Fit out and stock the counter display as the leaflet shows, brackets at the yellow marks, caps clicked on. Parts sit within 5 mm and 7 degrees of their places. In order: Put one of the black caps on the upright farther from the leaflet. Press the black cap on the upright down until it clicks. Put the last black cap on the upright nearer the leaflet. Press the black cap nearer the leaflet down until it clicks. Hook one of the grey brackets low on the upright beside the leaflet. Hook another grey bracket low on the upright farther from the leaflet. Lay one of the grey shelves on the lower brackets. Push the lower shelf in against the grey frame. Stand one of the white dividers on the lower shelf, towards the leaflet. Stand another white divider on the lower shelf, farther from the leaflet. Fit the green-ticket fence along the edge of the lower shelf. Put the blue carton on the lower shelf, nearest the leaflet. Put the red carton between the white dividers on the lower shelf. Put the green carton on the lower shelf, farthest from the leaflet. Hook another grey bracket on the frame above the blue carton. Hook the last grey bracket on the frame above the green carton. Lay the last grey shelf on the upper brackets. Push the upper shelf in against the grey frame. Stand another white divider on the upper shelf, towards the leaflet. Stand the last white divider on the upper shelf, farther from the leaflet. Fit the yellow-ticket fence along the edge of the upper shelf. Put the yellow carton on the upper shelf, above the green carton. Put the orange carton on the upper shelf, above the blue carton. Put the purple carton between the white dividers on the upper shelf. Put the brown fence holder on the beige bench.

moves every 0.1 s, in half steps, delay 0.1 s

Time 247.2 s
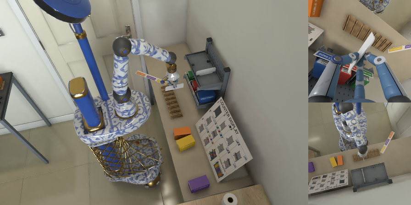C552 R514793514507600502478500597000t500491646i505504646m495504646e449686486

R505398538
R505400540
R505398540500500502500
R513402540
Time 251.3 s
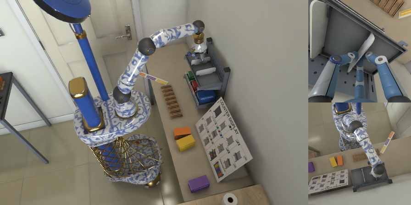C552 R559763538512599500480502598004t500488647i508505646m493506646e479701501

Rt500493499i506503500m493503500
Rt500496500
Rt500499501i504501501
R500496500t500501501
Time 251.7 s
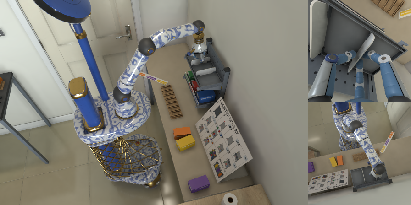C552 R559763538512599500480502598017t500482646i513508646m487508646e479701501

R500480500
R498462506502502498500t500497500i504502500m496502500
R491458528506508496500t500496500
R481462556514516496500
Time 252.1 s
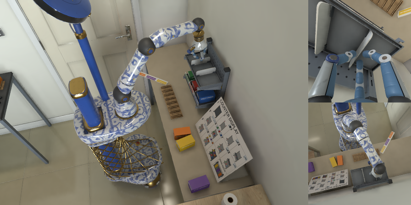C552 R559758539513599501481501598021t500481647i516509646m484509646e479700501

R475472578520524494500
R474480588522528492500
R468488589524530492500
R462498585524530494500
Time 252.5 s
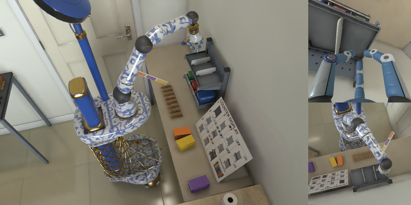C552 R554753556519597512498489599025t500479647i518510646m482511646e475699504

R455508575526528496500
R449518567526528496500
R441530557526528496500
R435542551528528497500
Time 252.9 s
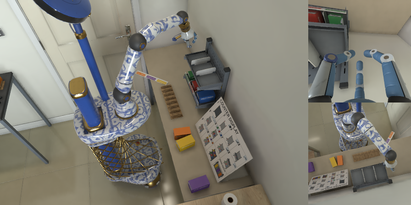C552 R545756572527593524518471594026t500479647i518510646m482511646e467695505

R431550543528526497500
R427554539528526497500
R425556537528526499500
R425558537530526501500
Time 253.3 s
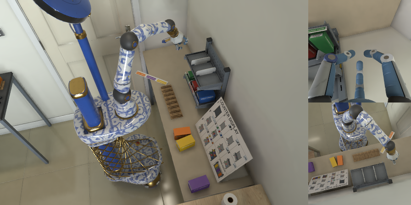C552 R530766581535587535535453581026t500479647i518510646m482511646e456690502

R427558537530524501500
R427558537530524501500
R427556539528522503500
R429556537528522503500
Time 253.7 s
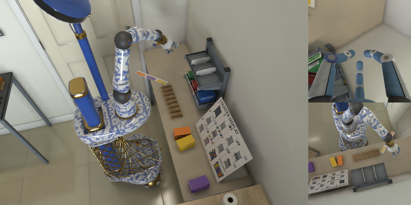C552 R515778589542578546548438562026t500479647i518510646m482511646e449689503

R433554535528520505500
R433548533528518505500
R435548531526518506500
R431550529528518503500
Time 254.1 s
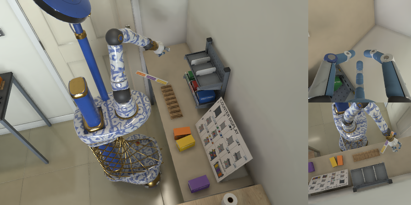C552 R502789597546570554558430542026t500479647i518510646m482511646e435692514

R426556527532518505500
R422560521534518505500
R424564513534518507500
R422566505534516507500e417568541
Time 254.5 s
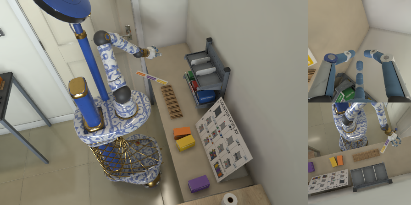C552 R485803602552557563566426514026t500479647i518510646m482511646e408706530

R422566499534514509500e441560533
R424566491534514509500e465552531
R426568485534512511500e481550534
R426568483534512511500e489554540
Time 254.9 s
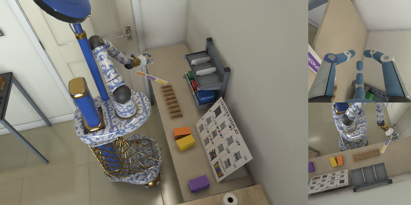C552 R471814602555546570570429491026t500479647i518510646m482511646e400715535

R424566483536512511500e483564540
R424566483536512511500e475574538
R426564483534512511500e475580534
R432560483530510509500e481578530
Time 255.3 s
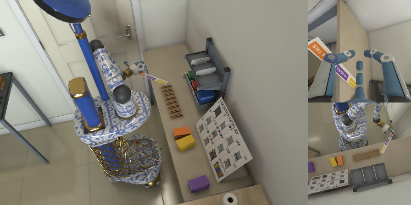C552 R455828599558531575573440468026t500479647i518510646m482511646e396728543

R442552485526508508500e482570522
R458538491520506506500e492552518
R474522494512504504500e492534508
R490510498e498514504
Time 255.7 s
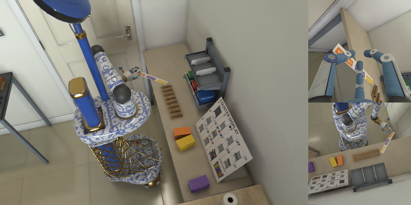C552 R444837596562521576573450454026t500479647i518510646m482511646e392743548

Re498504500
R500500500
hold
hold
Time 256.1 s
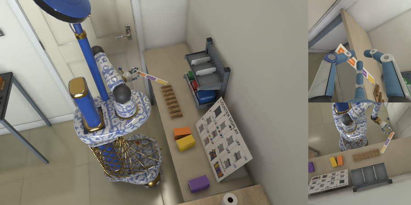C552 R443838596562521576573451453026t500479647i518510646m482511646e392745548

Re522498512
hold
hold
hold
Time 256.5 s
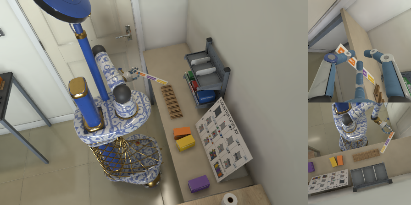C552 R443838596562521576574451454026t500479647i518510646m482511646e394744550

hold
B502493500
B504479500
B507466500
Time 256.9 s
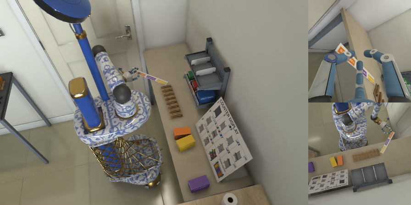C552 R444838595562521576573450454026t500479647i518510646m482511646e395744549

B508461500
B507467501
B504482500
hold
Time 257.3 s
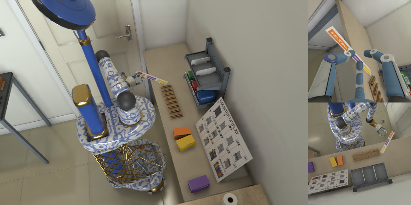C552 R451838582562521576574451454026t500479647i518510646m482511646e402744536

R498502504500500500500
hold
hold
hold
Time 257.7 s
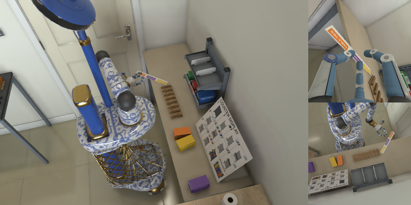C552 R451838582562521576574451454026t500479647i518510646m482511646e402744535

hold
R500516500
R500536500
R504550506
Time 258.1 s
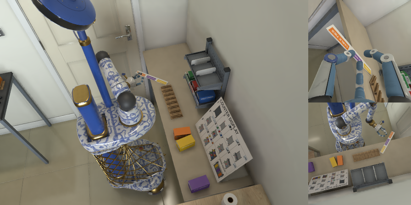C552 R451840582562521576574451453026t500479647i518510646m482511646e402745536

R508550512
R514534516
R516516518
R510504512
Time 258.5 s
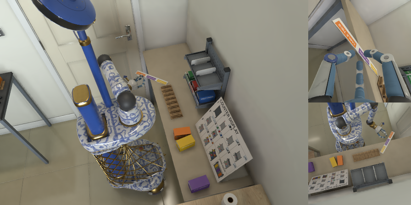C552 R453848585562520576573451453026t500479647i518510646m482511646e403755538

hold
R500500500
hold
R502502500
R506508506
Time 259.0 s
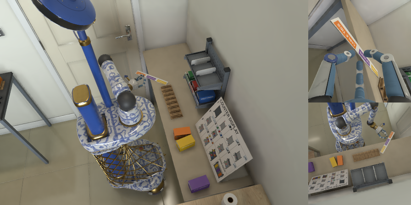C552 R454849586562521576574451454026t500479647i518510646m482511646e404756539

R510516512
R514520516
R516520520
R516512520498498500500
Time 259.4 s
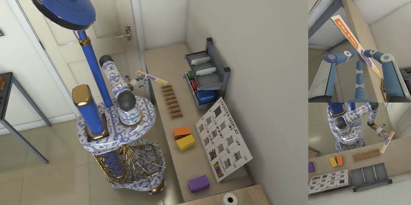C552 R456852588562521576574451453026t500479647i518510646m482511646e405759540

R516504520
R514500518
R512500516
R508498510
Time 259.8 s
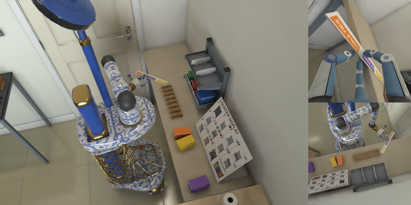C552 R459854592561521576574450454026t500479647i518510646m482511646e408760542

hold
hold
Rt500503500i498499500m501499500
Rt500505500i496498500m503498500
Rt500505500
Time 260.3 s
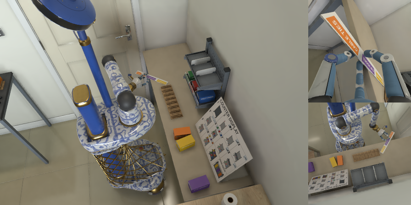C552 R460853593561521576574450455024t500480647i517510646m483510646e409760542

Rt500505500i496498500m503498500
Rt500505500i496498500m504498500
Rt500505500i496498500
Rt500505500i496498500m504498500
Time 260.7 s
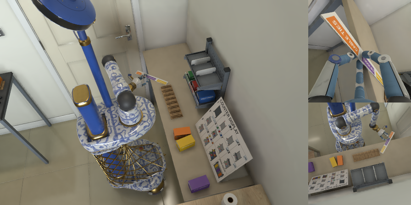C552 R460853593561521576574450455013t500487647i513507646m486508646e409760542

Rt500505500i496498500m504498500
Rt500505500i496497500m504498500
Rt500506499i500500499m504497500
Rt500505499i500500499m504497500
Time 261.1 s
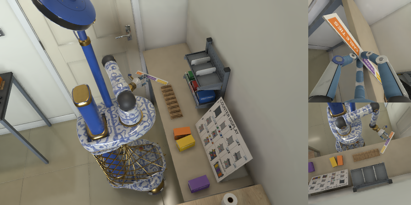C552 R460853593561521576574450455005t500491648i510507648m490506647e409760542

Rm504497500
Rm505497500
Rt500509495i490493494m510494494
Rt500517490i480487487m519489486
Rt500522485i474484480m525485478
R500498500
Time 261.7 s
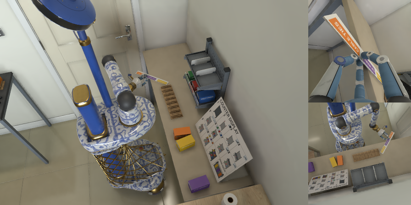C552 R460853593561521576574450455000t500495647i509506646m495504647e409760542

R502486500
R502474502t500515491i482488488m517489487
R502466504i483489488m516490487e498468494
R502466504m517490487e494470492
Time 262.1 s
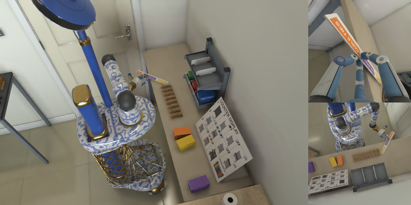C552 R461851593561521576574450455000t500495646i509506646m495504646e409757542

R502466502
R502472502
R502484500
hold
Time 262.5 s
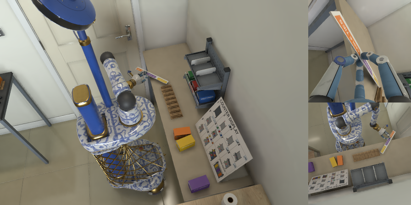C552 R461844594561522576574450455000t500495646i508507646m494504646e409751540

R502498500
hold
hold
hold
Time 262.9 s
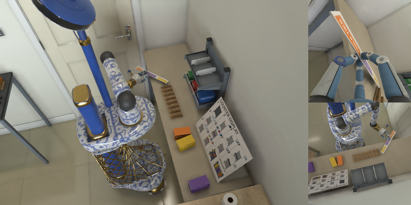C552 R461843594561521576574451455000t500495646i508507646m494504646e409750540

R500480500
R504460500496498498500
R516452502488492496500
R526454502478486492500
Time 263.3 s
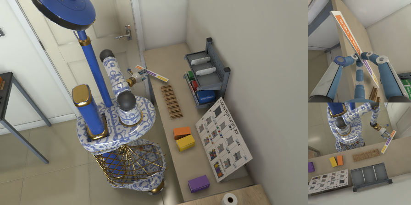C552 R462838594560523577574449457000t500495646i508507646m494504646e409746539

R532458501472482491500
R534458501470480491500
R536456503470480491500
R536456503470480491500i482487487m519489486
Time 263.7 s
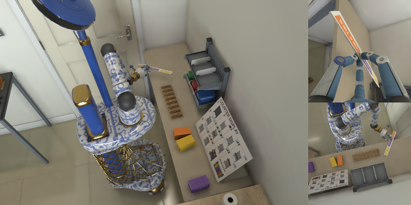C552 R468830595552535578575438478000t500495646i508507646m494504646e415732536

R534458501470480491500
R534458501470480491500t500518489i480486485m521488484
R534458501470480491500t500519488i478485484m522487482
R534458501470480489500t500520487i476484482m524486480
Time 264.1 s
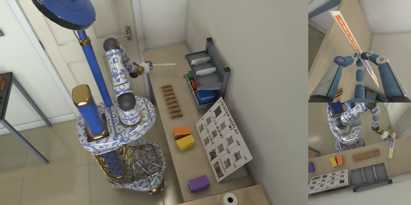C552 R475822595543548576572431503000t500495646i508507646m494504646e424717529

R534458503470480489500
R532460503468480491500i477484481
R532460503468482491500
R532458503470482491500
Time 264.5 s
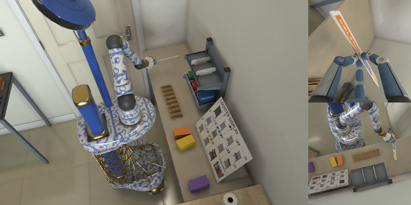C552 R482814595537562569564429529000t500495646i508507646m494503646e432706521

R532458503470480491500
R534458501470478491500
R534458495470478491500
R536454489470480489500
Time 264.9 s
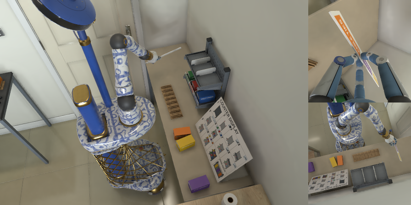C552 R488806595532574560553434553000t500495646i508507646m494503646e440699513

R538450481472478489500
R540446475474476488500
R541442465476474488500
R541440455478472488500
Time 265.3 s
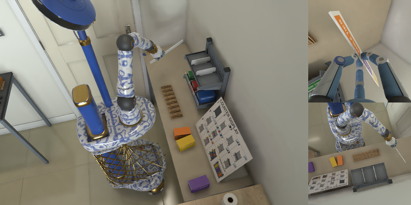C552 R496795590529582549537443573000t500495646i508507646m494503646e451694503

R541438445480472488500
R543436437480472486500
R541434429482470486500
R541434425484470488500
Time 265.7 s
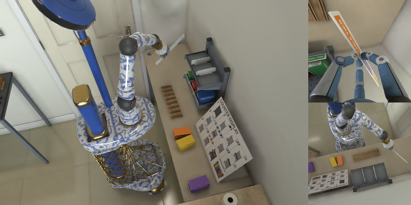C552 R505782578528586543515452587000t500495646i508507646m494503646e457689490

R541436419486470488500
R541438419488470488500
R539438417488470490500
R541438417488470490500
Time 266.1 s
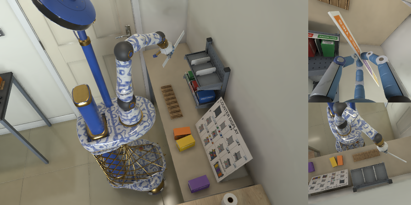C552 R513769562526588540491461592000t500495646i508507646m494504646e452686477

R543440417486470490500
R543442417486468490500
R543450419484468492500
R543460425484468496500
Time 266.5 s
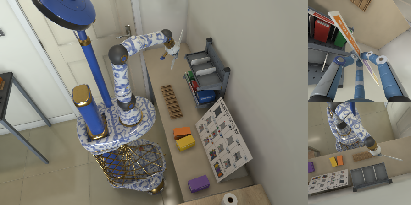C552 R521756544523590537468471590000t500495646i508507646m494504646e447684469

R543474431482468500500
R541484437480470502500
R533490453484476502500
R525498468486482502500
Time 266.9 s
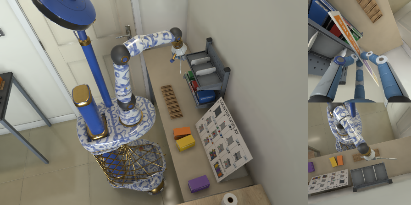C552 R529751530515594530448482583000t500495646i508507646m494504646e449685469

R520500474488484502500
R518500476490484504500
R518500476490486504500
R520502476488486502500
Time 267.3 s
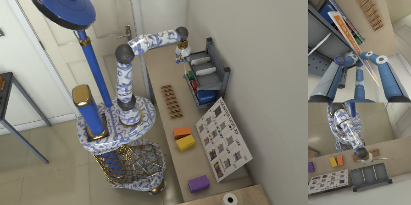C552 R533751524509597524438487578000t500495646i508507646m494504646e454685471

R520502476488484502500
R520502474490484502500
R527508462490486504500
R537512449490488504500
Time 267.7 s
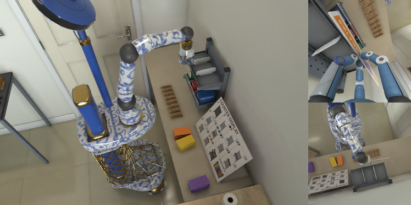C552 R537751519505598517430491571000t500495646i508507646m494504646e459686473

R537512455494492502500
R525510468
R512506484
hold
